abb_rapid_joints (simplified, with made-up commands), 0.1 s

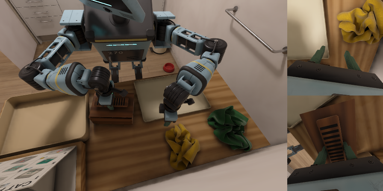R joints 120 25 -76 103 96 -101 -5, 469 -70 928, -7 6 -100, 99 -12 -7, 50. L joints 136 34 -101 88 -79 88 -46, 572 193 918, 0 0 -100, 99 -14 0, 63. Torso joints 337. Base. Camera 815 31 1519, -53 9 -84, 11 99 4
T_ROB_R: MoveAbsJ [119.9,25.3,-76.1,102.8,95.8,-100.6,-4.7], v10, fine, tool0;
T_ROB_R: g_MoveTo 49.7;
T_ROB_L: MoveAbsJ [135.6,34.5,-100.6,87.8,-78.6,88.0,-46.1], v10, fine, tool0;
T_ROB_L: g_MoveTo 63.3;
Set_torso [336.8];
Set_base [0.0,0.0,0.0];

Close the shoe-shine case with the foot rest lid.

T_ROB_R: MoveAbsJ [119.6,25.8,-76.2,102.8,95.5,-100.5,-5.4], v30, fine, tool0;
T_ROB_R: g_MoveTo 39.8;
